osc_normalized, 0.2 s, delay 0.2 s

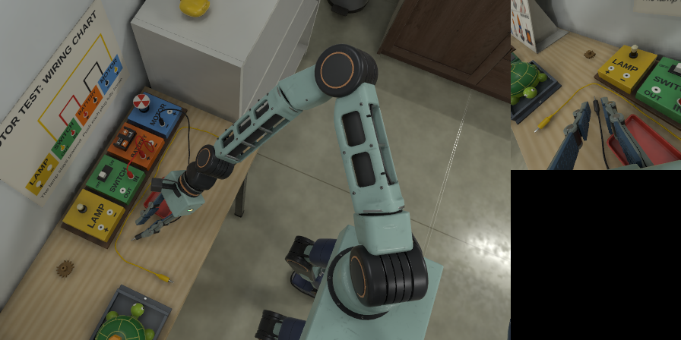R 544 54 57, 44 58 -69, 80 -60 0, 25. Base. Camera 237 204 1140, 10 -35 -93, -91 -40 5

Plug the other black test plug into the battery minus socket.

[0.024, 0.042, -0.088, 0.005, 0.005, 0.000, 0.64, 0.000, 0.000, 0.000]
